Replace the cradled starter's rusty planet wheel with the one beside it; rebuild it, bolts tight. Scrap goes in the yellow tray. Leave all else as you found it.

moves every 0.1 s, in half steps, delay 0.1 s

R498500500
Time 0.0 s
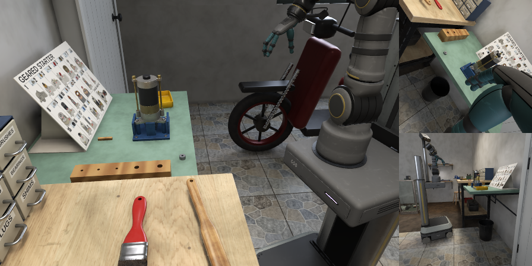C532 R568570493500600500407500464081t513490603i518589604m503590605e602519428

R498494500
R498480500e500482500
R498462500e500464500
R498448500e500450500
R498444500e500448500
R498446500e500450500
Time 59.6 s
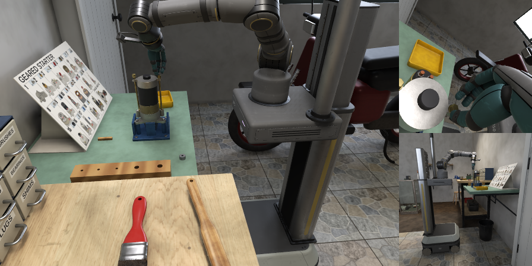C532 R465582477499600500539500592015t513525604i520553606m505553605e536531444

R502500504500610500500e423524551
R502498504500568500500
hold
hold
hold
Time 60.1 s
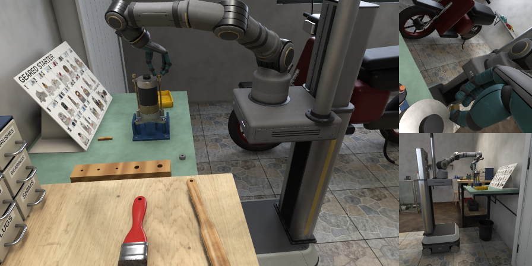C532 R465582478500600501590500544015t513525604i520553606m505553605e520537452

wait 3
R500498502
hold
hold
R500506502500508500500e495498507
R500512502500514500500e493496511
R500514502498512498500
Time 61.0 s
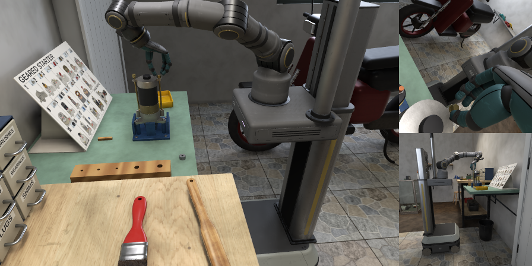C532 R465583478500600500591500542015t513525604i520553606m505553605e520537452

R500510502t500502500i500496499m500498500
R500506502500502500500t500505500i500494500m500496500
hold
Rt500504500i500495500m500496500
Rt500499500i500494500m500496500
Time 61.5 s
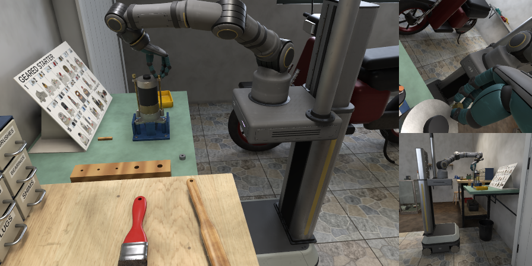C532 R465585478500600500592500538008t513529605i520548606m505550605e519537453

Ri500494500m500496500
Rt500504499i499498499m500499499
Rt501512497i498497498m500498498
R500500502t502518494i498495496m500495497
Rt501515495i499496497
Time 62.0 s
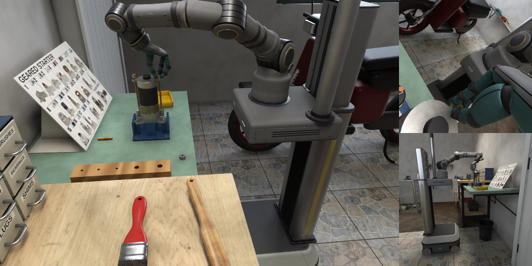C532 R465585478500600500592500538004t513530604i520544606m505548605e519537453

R500500500500492500500t501511496i499497497m500496498
R500500502500452500500
R500498502498406500500e562466469
R502498502500374500500t500511496i499495498m499495498
R502498500500362500500t499512496i499494498m499494498e607432481
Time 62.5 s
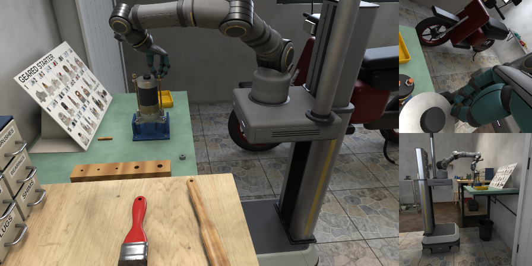C532 R465585478500600500573500569003t515531604i520545605m506548605e524534450

R502498500500360500500t498513495m499493497
R502498502500360500500t497514495
R502498502502362500500e607416565
R502496502502362500500
R502496502500368500500t496512495m500494497
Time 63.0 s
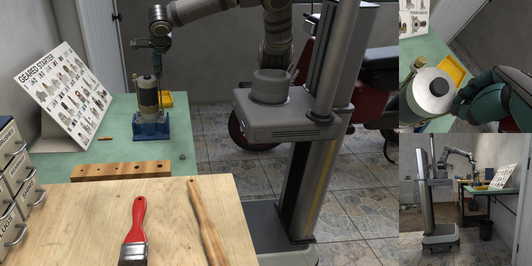C532 R465584478500600500473500596000t517533604i520543604m505547605e548518452

R502500502498374500500t494511495i498496498e560446618
R502506502498384498500t498512495i498495498m500494497e546470584
R502508502500392500500
R502508504500400500500i499494498
R500508504500406500500
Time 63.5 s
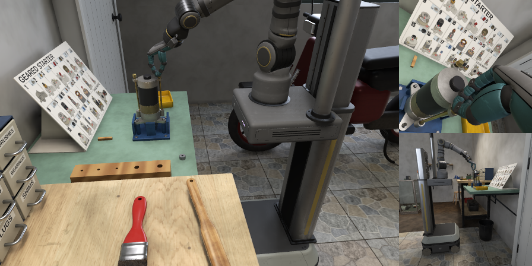C532 R466583477500600500406500534000t517536603i519544605m504547604e562507474

R499508506500412500500
R500506504500416500500
R500506504500410500500
R498506504500402500500
R498506502500390500500
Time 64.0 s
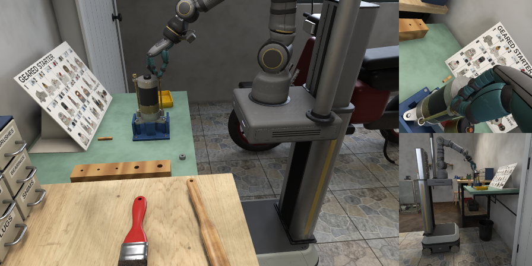C532 R466584478501600500406501465000t521538602i520545605m504545603e561505486

R498504502498380500500
R498504502498370500500
R500502502498364500500e395532550
R500502502498360500500
R500500502498360500500
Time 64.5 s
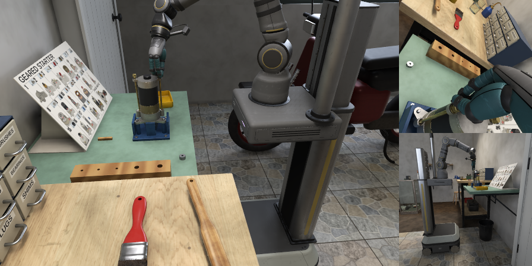C532 R466584478500600500478500403000t523542600i520546606m504539600e543508494

R500500504500362500500i498490496
R500502504500362500500
R498502504500374500500t493503499i498490496m500502502
R498502504500416498500t492498501i498494497m501506503
R498502504500460498500t491489504i499500499m501511505
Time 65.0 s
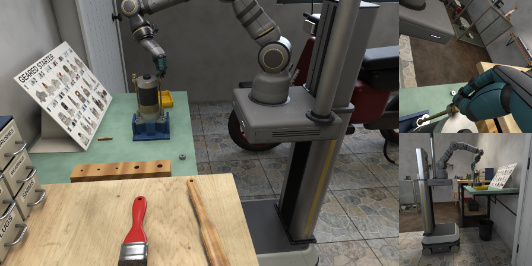C532 R466584477500600500573500432000t522543600i520548606m504539600e522521499

Rt491483505i500504500m501513505
Rt490481505i500504499m501513504
Rt490479505m500509502
Rt489477505m500503500
Rt489475505
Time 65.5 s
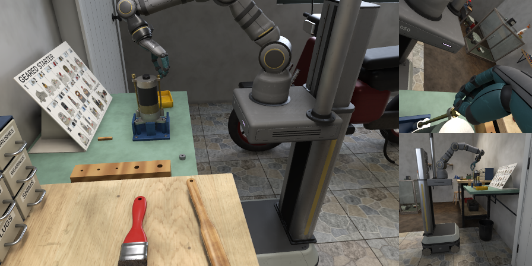C532 R467584478501600500580499440001t518540600i520552605m505553605e519523498

R492504503500512502500t488473505m500499500
R490506501500554502500t487471504
R490506501500600500500t486469504
R490506503500630500500t486467504
R487508505500640500500t485467503
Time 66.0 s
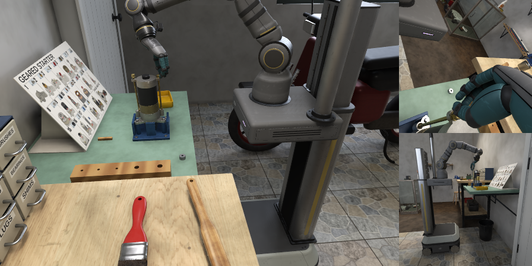C532 R467583477500600500552500414006t516534601i520553605m505553605e524519499

R487508506500642500500t485468501
R498500504498640500500t501502500
R502496504500640500500t508517500
R502498502500636502500t509521500
R500500502500626502500t506514499
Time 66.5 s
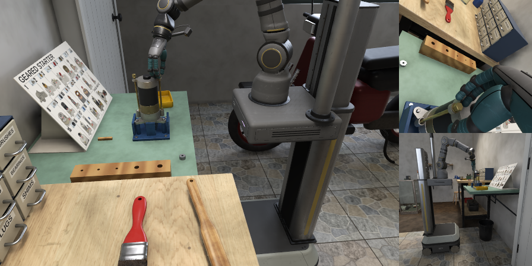C532 R466584478501600500446501416025t508516605i520553605m505553605e546508494

R500500502500618502500
R498498502500606502500
R496496500500596502500e539500460
R496498500500590502500
R496500500498590500500
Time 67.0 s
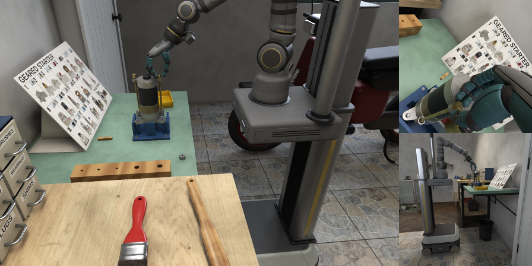C532 R466584478500600500401500486015t512525604i520553605m505553605e562505485

R498500500498594500500t500501500e503512430
R498498500500600500500
R498498500500612500500e482534385
R498500500500624500500
R498504502500634500500
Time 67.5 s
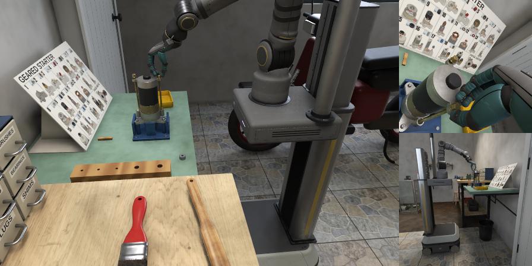C532 R466583478500600500421500561014t512526604i520553605m505553605e562508467

R498508502500638500500
R498506502500638500500
R500504502500638500500
R500502502500638500500e381576481
R500502502498638500500
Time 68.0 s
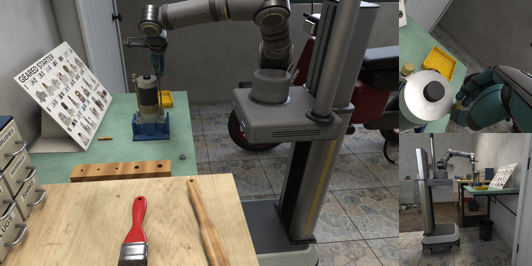C532 R465584478499600500517500599014t512526604i520553605m505553605e544527443

R500500502498632500500
R500498504498624498500
R500498504498602498500e431514556
R500498504498562498500t501499500
Rt502499501
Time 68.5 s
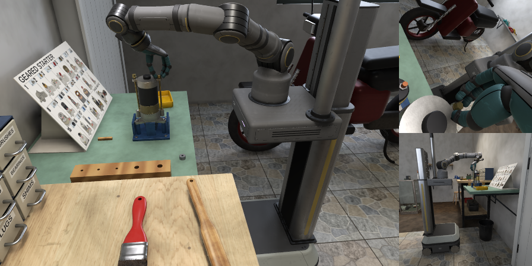C532 R465585478500600500590499544013t511527604i520553605m505553605e521539450

Rt502499501
R500498502500500502500t502499501
hold
R500500502
hold
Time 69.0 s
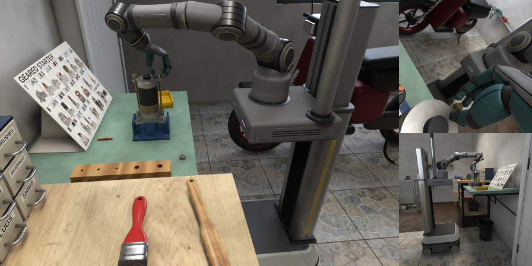C532 R465585478500600500592500539014t513526605i520553605m505553605e519538452

Rt500504500m500498500
Rt500507500i500497501m500495500
hold
Rt500507499i500496500m500495500
Rt500502499i500494500m500499500
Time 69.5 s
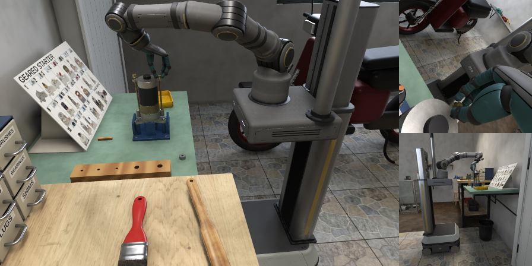C532 R465584478500600500592500539008t513530605i520551606m505549606e519538452

Ri500494500
Ri500494500m500500499
Rt500505499i500498499m500497499
Rt500512497i499496498m500495498
Rt501515495i499496497m500493497
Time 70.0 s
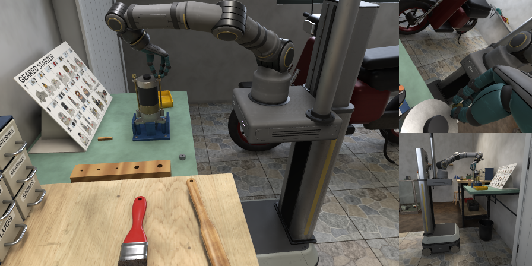C532 R465585478500600500592500539005t513530605i520546606m505548605e519538452

R500500502500496500500
R500500502500458500500t501514495i498494498m499493497e524484487
R500500502500410500500
R500498502500374500500t500514495m499492497
R500498502500364500500t499516494i498492497e606438475
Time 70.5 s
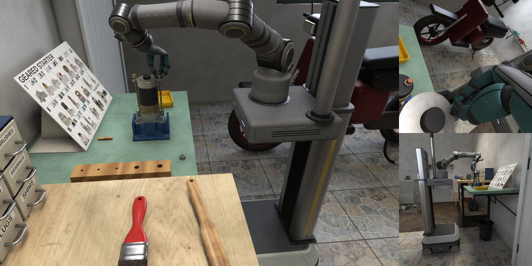C532 R465585478500600499574501567003t516532605i520547606m505547605e523535450

R500498502502362500500t497517493i498491496
R500498504502362500500i498490496e615418528
R500498504502362500500t496517493
R498496504500362500500t495516494i498489496m501497498
R498494504500364500500
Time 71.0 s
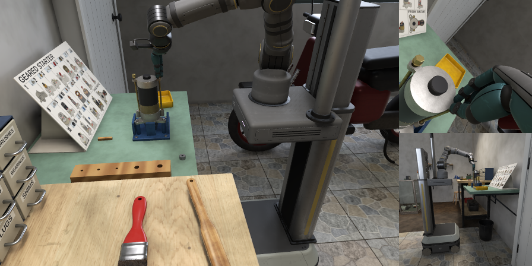C532 R465585478500600500475500597000t518533604i520547606m504542603e548519451

R498496502498366500500t491515494m501501500e563438629
R498500500498378500500t494514494i498490496m500498498e546460604
R498500500500390500500
R498498500500400502500
R498498502500406502500
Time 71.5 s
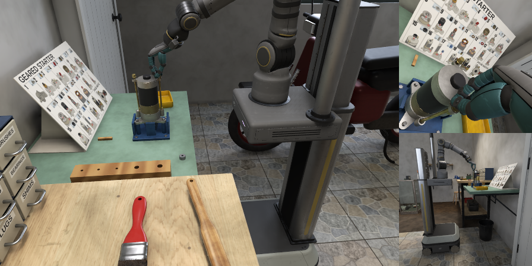C532 R466585478501600500406501533000t523540602i521547606m504538601e562507474

R498498502500412500500
R498498502502414500500
R498498502502408500500
R498498502500400500500i497489496
R496498502500390502500m500504503
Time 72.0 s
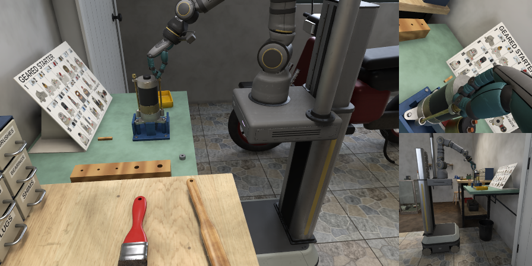C532 R466585478501600500407501463000t522544601i522549606m504535599e561505486

R496498502500378502500t493506498
R496500502500368502500
R496500502500362500500e395534552
R496502503500360500500
R495502505500362500500
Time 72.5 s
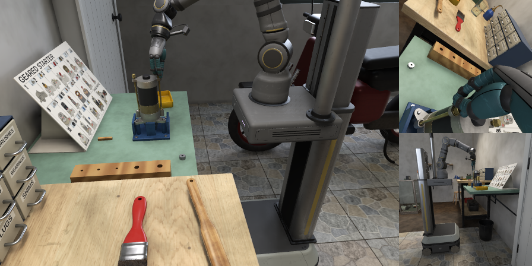C532 R466584477500600500480500402000t519542602i522548606m504535599e543508495

R495502505500362500500
R496502503500362500500
R494502503500376500500t495506497
R494502503502420500500t495499499i497493497m501508504
R494504501502464500500t494488502i498500498m501514505
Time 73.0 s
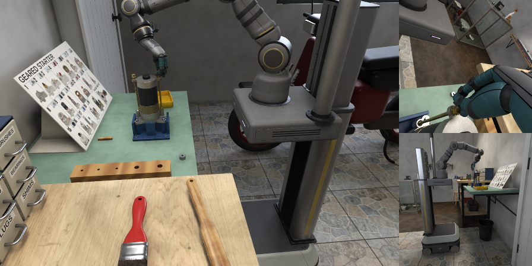C532 R466584478500600499574499433000t519544601i522549606m504536600e522521500

R496504502t494482504i499503499m501516506
Rt493480505m501517506
Rt492478505i500502500m501517506
R494506503t491476505m501517506
Rt490474505m500503501
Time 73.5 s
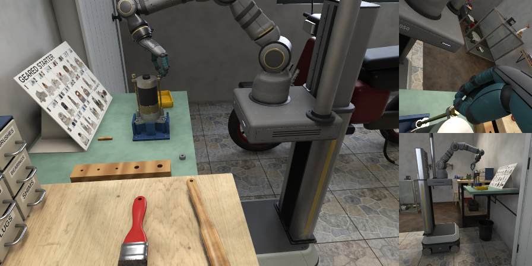C532 R466584478500600499580499440001t518540600i521552605m505554606e519523499

R492506503502516500500t489472505m500497499
R489506505502558500500t488470505
R489508505502602500500t487468504
R489508505502630500500t486466504
R489508507500640500500t486465503
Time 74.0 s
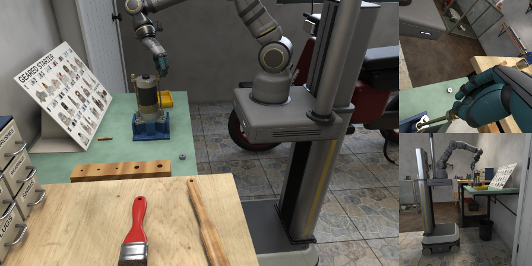C532 R467583477500600500550500413006t517535601i520553605m506553605e524519500

R489508507500642500500t485468502
R498500504500640500500t501503500
R504498502500640500500t507518500
R502498504500636500500t509522500
R500500504500626500500
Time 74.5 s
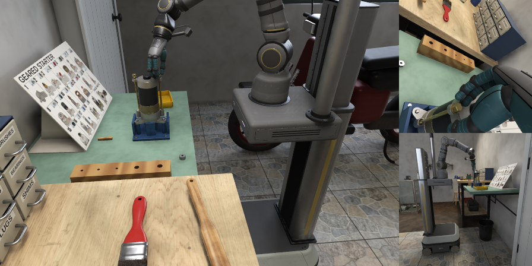C532 R465585478501600500445500417025t509515605i520553605m506553605e546507494

R498498502502616500500t503507499
R498498500500604502500
R498498500500596502500e541500459
R496500500500590502500
R496500500500590500500
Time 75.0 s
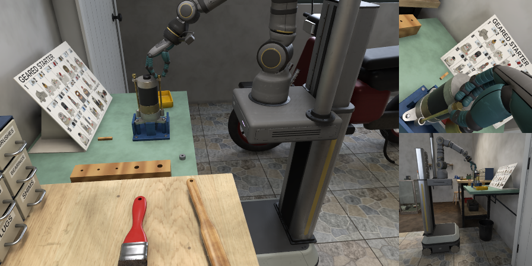C532 R466584478501600500401501488014t513526604i520553605m506553605e562505485

R498500500500594500500e503512430
R498498502500600500500
R498498502500612502500e480536385
R498500502500626502500
R498504500500636500500
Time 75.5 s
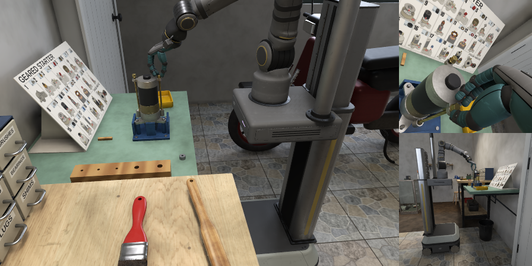C532 R465583478500600500422500562014t513526604i520553605m506553605e562508467

R498506500500638498500
R498506500498638500500
R500504502498638500500
R500502502500638500500e383576486
R500502502500636498500
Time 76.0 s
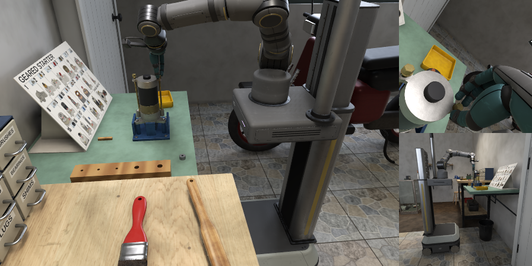C532 R465584478499600500520500598014t513526604i520553605m506553605e543527444

R500500504498630498500
R502498504498620500500
R502500504498598500500e435510553
R500498504500560500500
R500498504t501500501
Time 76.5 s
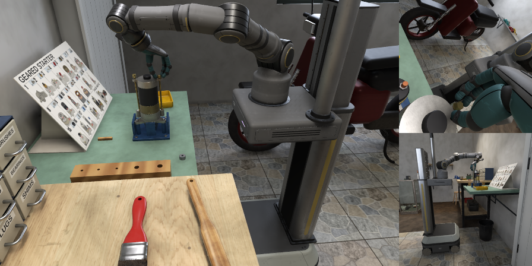C532 R465585478500600500590500544014t512526604i520553605m506553605e521539450

hold
Rt502500501
hold
hold
Rt501506500i500495500m500496500
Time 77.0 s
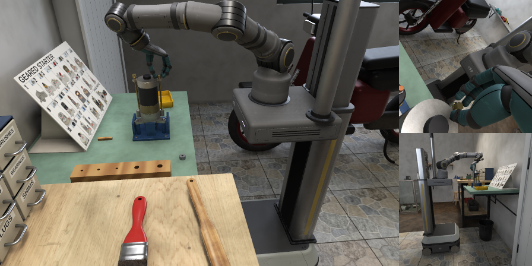C532 R465585478500600500592500538014t512526605i520553605m506553605e519538452

hold
Rt500507500i500494500m500495501
Rt500507499i499494500m500495500
Rt500503499i499494500m499500500
Rt501506498i499498499m500497499
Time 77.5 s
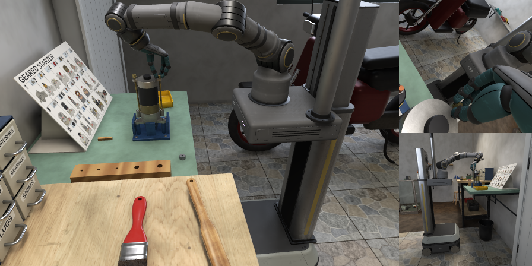C532 R465584478500600500592500538005t512530606i520547606m506549606e519538452

Rt501513496i499496498m499495498
Rt502519493i498494496m500492496
R500500502500474500500t502520492i498492496m499491495
R500500502498428500500t502519493e545474475
R500498502500386500500t501518493
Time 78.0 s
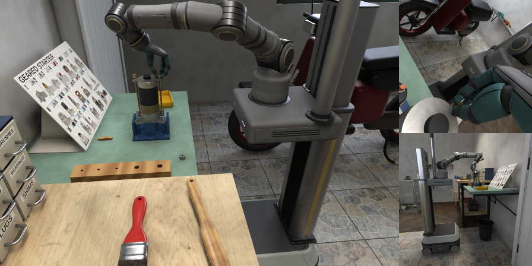C532 R465585478500600500589500546003t513533605i520547605m505549606e519538452

R500498502500364500500i498491497e602436470
R500498504500358500500t497516494
R501496506500358500500
R499496506500360500500t492514494i498490496m501493497e615416544
R500496504502362500500t494515494i498491497
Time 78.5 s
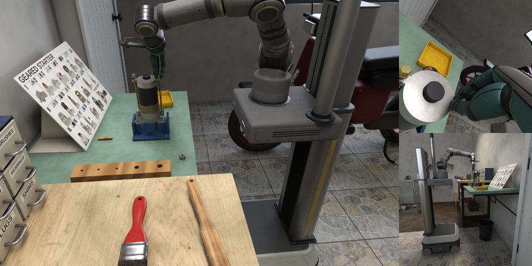C532 R465585478500600500505500600000t521537604i520546606m504544603e541524447

R500494502500362500500
R500494500500364500500
R498498500498372500500e554450615
R498502500500386500500i497489496
R498504500500396500500
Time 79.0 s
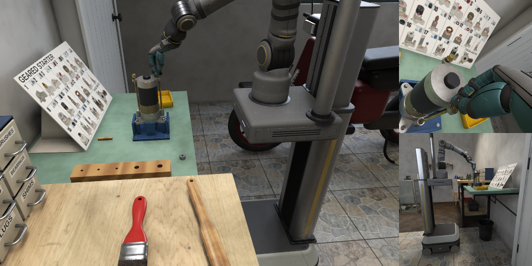C532 R466584478501600499415501553000t523542602i520547606m505539601e560508470

R498502500500404500500
R498502502500410500500
R496500502500416502500
R498500500500414502500
R498498500498406500500
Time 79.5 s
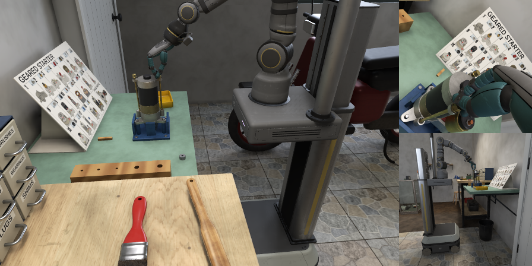C532 R466585478501600500401501483000t524544601i519548606m504535599e562505484

R496498500498394500500
R496498500498382500500
R496498500498372500500
R496496500496364500500
R494496499496362500500e395540550
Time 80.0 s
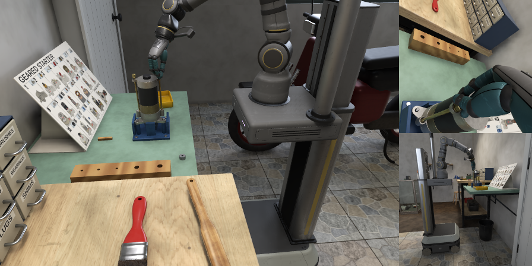C532 R466585478501600501451501413000t522544601i519549607m504533598e549507492

R494496499496362500500
R494494499498362500500
R496496500498362500500
R496496498498364500500
R496494498498402500500t493503498i499490496m501508505
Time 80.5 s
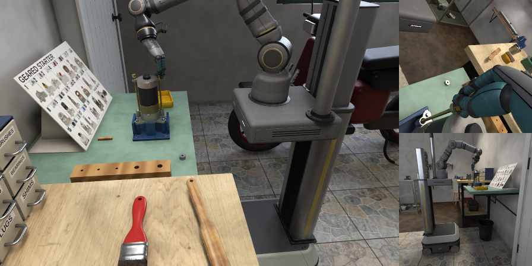C532 R466585478500600501555500417000t522544601i519549607m504534597e526518500

R496494498498448500500t491492502i500497498m501514507
Rt491483504i500502499m501518508
Rt491484503i500504499m501518507
Rt492485502m501521508
Rm501523508
